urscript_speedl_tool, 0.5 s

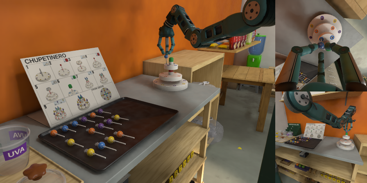R 177 204 1330, 3 100 -5, 83 -5 -55, 23, tips 0 -19 153, 17 10 153, -17 10 153. Base. Camera 1237, 0 33 94, 100 1 0

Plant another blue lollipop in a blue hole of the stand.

speedl(in_tool([-0.171, -0.002, -0.037, 0.09, -0.05, -0.40]), a=5)
rq_move(206)
set_thumb([0.000, -0.003, 0.000])
set_index([0.003, 0.002, -0.001])
set_middle([-0.003, 0.002, -0.001])
set_base([0.000, 0.000, 0.000])
